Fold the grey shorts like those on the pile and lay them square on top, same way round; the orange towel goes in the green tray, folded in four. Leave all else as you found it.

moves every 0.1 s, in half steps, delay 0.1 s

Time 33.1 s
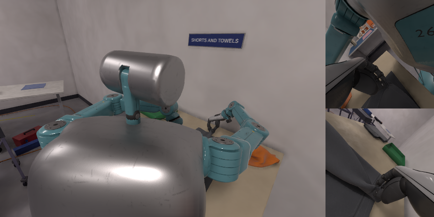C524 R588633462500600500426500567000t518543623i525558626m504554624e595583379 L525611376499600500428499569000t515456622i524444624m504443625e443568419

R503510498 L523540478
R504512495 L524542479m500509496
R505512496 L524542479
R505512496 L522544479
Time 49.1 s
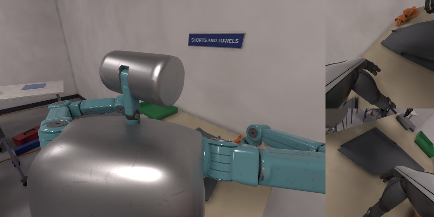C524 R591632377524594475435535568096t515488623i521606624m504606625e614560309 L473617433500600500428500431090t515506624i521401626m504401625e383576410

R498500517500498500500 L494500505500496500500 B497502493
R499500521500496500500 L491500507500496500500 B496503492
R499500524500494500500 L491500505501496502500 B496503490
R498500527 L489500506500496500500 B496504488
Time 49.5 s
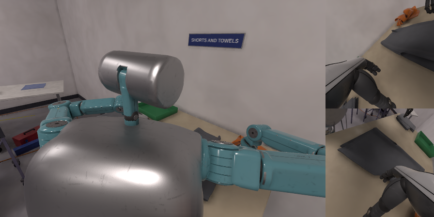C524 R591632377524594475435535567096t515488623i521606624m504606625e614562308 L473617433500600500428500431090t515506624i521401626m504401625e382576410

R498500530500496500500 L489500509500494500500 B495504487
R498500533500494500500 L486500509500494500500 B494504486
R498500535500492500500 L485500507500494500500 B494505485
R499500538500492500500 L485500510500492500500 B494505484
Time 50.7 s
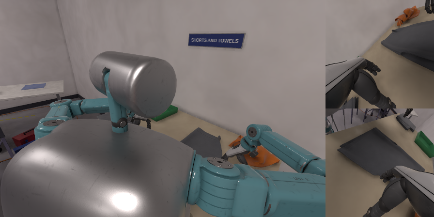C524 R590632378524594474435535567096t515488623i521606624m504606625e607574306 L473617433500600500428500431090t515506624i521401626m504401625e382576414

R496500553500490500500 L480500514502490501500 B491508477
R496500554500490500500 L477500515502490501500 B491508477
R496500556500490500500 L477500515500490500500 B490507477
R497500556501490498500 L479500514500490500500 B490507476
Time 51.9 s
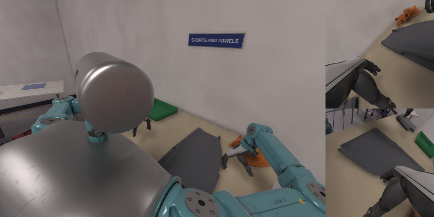C524 R591632378524594475434535567096t515488623i521606624m504606625e588581306 L473617432500600500428500431090t515506624i521401626m504401625e382574419

R496500548501492498500 L482500513500490500500 B492507480
R497500548501492498500 L482500513500490500500 B492506480
R497500546500492500500 L482500513500492500500 B492506481
R498500541500492500500 L484500510500494500500 B493506482
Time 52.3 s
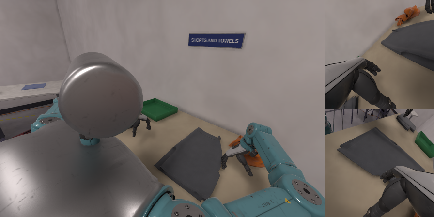C524 R590632378524594475435535567096t515488623i521606624m504606625e580581308 L473617432500600500428500430090t515506624i521401626m504401625e382573420

R496498540501492498500 L484500510500494500500 B494505483
R496500538501494498500 L484500510500492500500 B494505484
R498500534500494500500 L487500510500494500500 B494505485
R498500532500494500500 L488500508500494500500 B494504487
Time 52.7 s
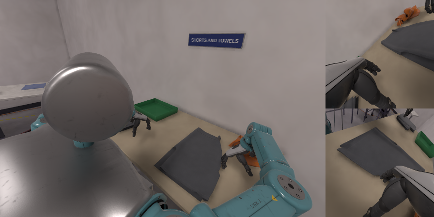C524 R590632378524594475435535567096t515488623i521606624m504606625e572580311 L473617432500600500428500430090t515506624i521401626m504401625e382573422

R497500529500494500500 L488500508500494500500 B495503488
R499500525 L491500507 B496503489
R500500522501496498500 L492500505500496500500 B496503490
R499500519 L492500505 B497503492
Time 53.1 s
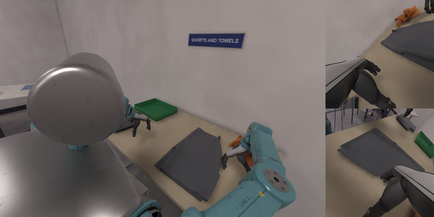C524 R590632378524594475435535567096t515488623i521606624m504606625e565578314 L473617432500600500428500431090t515506624i521401626m504401625e382573422

R498500516500498500500 L494500504500498500500 B498502494
R500500513500498500500 L496500505500498500500 B498502495
R499500508 B498501496
hold
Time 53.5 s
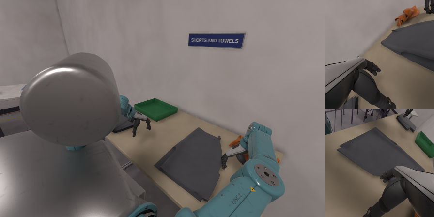C524 R590632378524594475435535567096t515488623i521606624m504606625e561577316 L473617432500600500428500431090t515506624i521401626m504401625e382573423

R501500503 L498500499
hold
hold
hold
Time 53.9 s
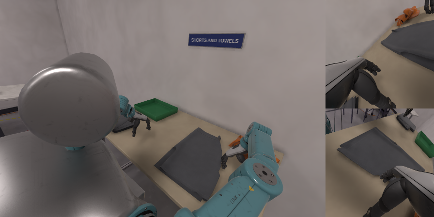C524 R590632378524594475435535567096t515488623i521606624m504606625e560576317 L473617432500600500428500431090t515506624i521401626m504401625e381573423

hold
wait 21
E507498
E529492
E559483
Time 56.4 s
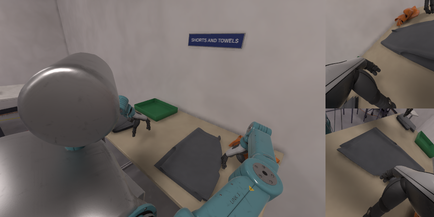C524 R590632378524594475435535567096t515488623i521606624m504606625e560576317 L473617432500600500428500431090t515506624i521401626m504401625e381573423

E585476
E593473
E579477
E549486
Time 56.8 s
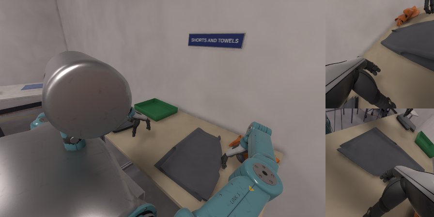C524 R590632378524594475435535567096t515488623i521606624m504606625e560576317 L473617432500600500428500431090t515506624i521401626m504401625e381573423

hold
hold
hold
hold
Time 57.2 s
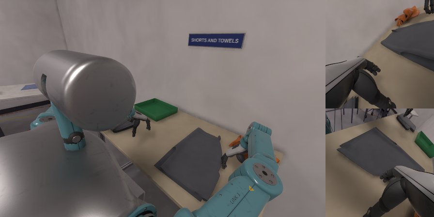C524 R590632378524594475435535567096t515488623i521606624m504606625e560576317 L473617432500600500428500431090t515506624i521401626m504401625e381573423

hold
hold
R496498504503508500500 L520500501m500499500
R490496509506518500500 L538502500t501501500
R488496511507522502500 L548504499
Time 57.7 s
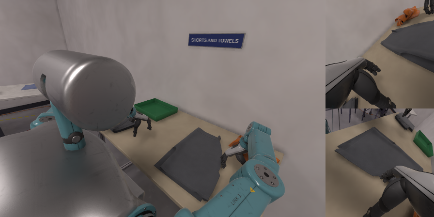C524 R589632379523594475438534570096t515488623i521606624m504606625e561577316 L475617432500600500428500431090t515506624i521401626m504401625e383573424

R488496511507524502500t500501500m500499500 L550504501i500499500m500499500
R487496512507526502500 L551504502
R487496512507526502500 L551504502m500499500
R485496514508526500500 L552506501
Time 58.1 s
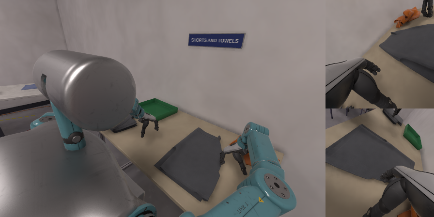C524 R587631381518595476452530582096t515489623i521606624m504606625e564579311 L486618432500600500428500431092t515507624i521399626m504400625e394575427

R487496512508528500500t500501501i500499501m500499501 L552508501t500501500i500499500m500499500
R485496514510530502500t500499500m501500500 L552508501
R485496514510530502500 L552510501m500499500
R484498515510530502500 L552512501
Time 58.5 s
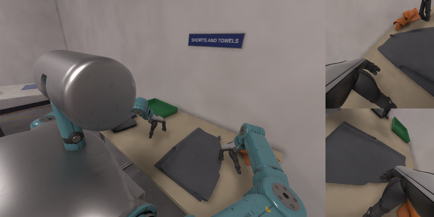C524 R583630384512597479471524593096t515488623i521605624m504605625e566581306 L497619433500600500428500431094t515508624i521398626m504399625e406577428

R485498514510532502500t500501500 L552512501t500501500m500499500
R484496512510534502500 L551512499e548500496
R484498512511534500500m499500500 L548514499i500499500m500498500
R484500515511534500500e506502486 L547514500
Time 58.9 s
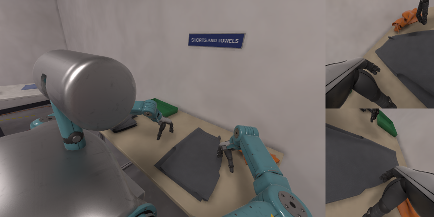C524 R580629388507598484494517598096t515489623i521605625m505606625e567583302 L509622433500600500428500431095t515509624i521398626m504398625e417578428

R484500515510536502500m500499500 L544516500t500501500i500499500
R485498514510536502500 L543516499
R484498512510536502500 L540516499i500498500m500499500
R484500512511536500500 L537518499500502500500
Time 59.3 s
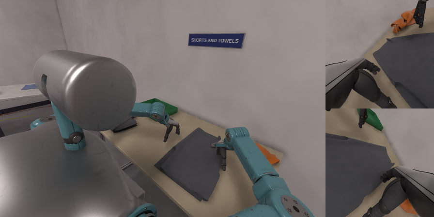C524 R576629391503599490520509598096t515489623i521605625m504605625e568583300 L518626433500600500428500431096t515510624i521397625m504397625e426580426

R482500513511536500500 L534518499t500501500
R484500512510536502500 L530518497
R484500512510534502500 L527518497
R485506514508526500500 L524522497
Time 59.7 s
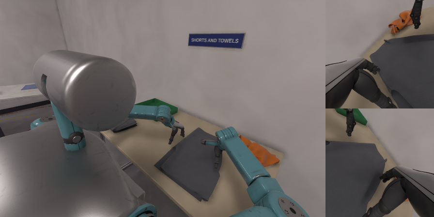C524 R573629394500600497546502589096t515489623i521605625m504605625e567586300 L525629433500600500427500431096t515511624i521398625m504396625e434582424

R485514516503518500500 L521524497
R484526518500514500500 L521526497501498499500
R485534516500512500500 L517526498
R488536514500510500500 L514528498500498500500
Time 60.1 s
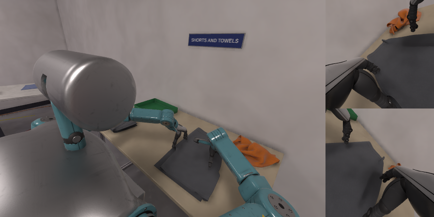C524 R569633397500600500558500582096t515489623i521605625m504605625e565588304 L530635432500600500428500431096t515510624i521398625m504396625e438584421

R491532511500510500500 L511526498
R494528505500508500500e493506510 L509520498
R497520503 L503516500
R499514501501502499500 L500514500
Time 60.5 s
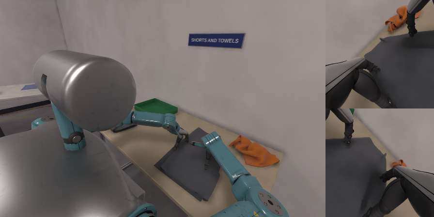C524 R567640399500600500563500578096t515489623i521605625m504605625e562591307 L532640432500600500428500430096t515510624i521398625m504396625e441587419

R500514500500502500500 L500514500
R500512500 L500512500
R500510500 L500510500
R500508500 L500508500e503496500
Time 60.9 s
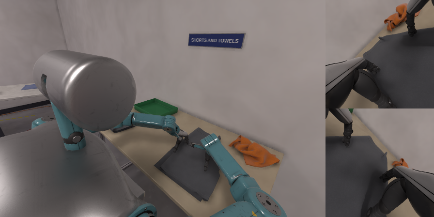C524 R567642399500600500563500577096t515489623i521605625m504605625e562592307 L532642432500600500428500430096t515510624i521398625m504396625e441588419

R500506500 L500506500
R500506500 L500504500
L500504500
R500502500
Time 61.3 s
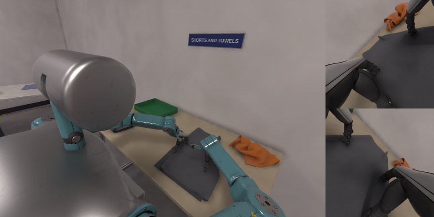C524 R567644399500600500563500577096t515489623i521605625m504605625e561593307 L532644432500600500428500430096t515511624i521398625m504396625e441588419

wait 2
R500502500 L501502499
R500506500 L501504499
R500508500 L500506500
R500508500 L499508501
